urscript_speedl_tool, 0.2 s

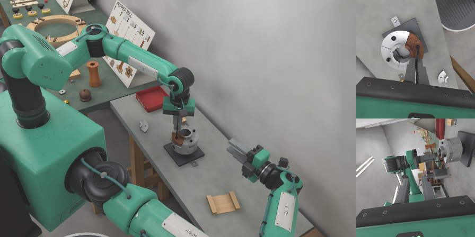R 212 761 733, -67 -1 74, -1 100 1, 26. L 40 841 903, 0 100 1, -100 0 4, 4. Base. Camera 1855, 3 66 75, 100 -5 0

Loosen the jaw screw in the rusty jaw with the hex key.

speedl(in_tool([0.000, 0.000, 0.000, 0.00, 0.00, 0.00]), a=5) # right
rq_move(196) # right
speedl(in_tool([-0.002, 0.017, 0.005, 0.01, -0.01, -0.55]), a=5) # left
rq_move(255) # left
set_base([0.000, 0.000, 0.00])
